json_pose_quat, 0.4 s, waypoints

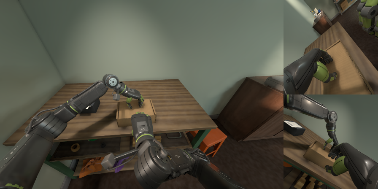R 364 27 139, 50 12 -86, 85 12 51, 31, tips 15 24 124, 21 70 125, 4 70 125, -13 71 122, -27 73 110. L 536 39 95, 5 -4 -100, -23 97 -5, 42, tips 15 -19 124, 21 -75 126, 4 -75 125, -12 -76 121, -27 -78 110. Base. Head 0 37. Camera 108 0 512, 80 0 -61, 0 -100 0
{"right": {"position": [0.364, 0.027, 0.139], "rotation": [0.157, 0.626, 0.732, 0.216], "gripper": 0.031, "thumb": [0.015, 0.024, 0.124], "index": [0.021, 0.070, 0.125], "middle": [0.004, 0.070, 0.125], "ring": [-0.013, 0.071, 0.122], "little": [-0.027, 0.073, 0.110]}, "left": {"position": [0.536, 0.039, 0.095], "rotation": [0.021, -0.117, 0.993, -0.024], "gripper": 0.042, "thumb": [0.015, -0.019, 0.124], "index": [0.021, -0.075, 0.126], "middle": [0.004, -0.075, 0.125], "ring": [-0.012, -0.076, 0.121], "little": [-0.027, -0.078, 0.110]}, "base": [0.000, 0.000, 0.000], "head": [-0.001, 0.650]}

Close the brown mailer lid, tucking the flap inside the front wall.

{"right": {"position": [0.363, 0.026, 0.140], "rotation": [0.156, 0.628, 0.732, 0.211], "middle": [0.004, 0.071, 0.125], "ring": [-0.012, 0.071, 0.122]}, "left": {"position": [0.537, 0.040, 0.085], "rotation": [0.019, -0.117, 0.993, -0.025], "gripper": 0.043, "thumb": [0.018, -0.017, 0.124]}}
